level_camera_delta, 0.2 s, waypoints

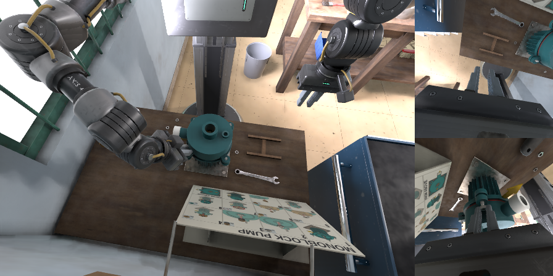R -59 587 249, 46 82 34, -59 0 81, 12. L 299 476 360, 0 100 0, -99 0 11, 19. Base. Camera 758, 1 89 45, 100 -1 0

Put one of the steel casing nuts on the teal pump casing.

R502502499500500500488 L500500500
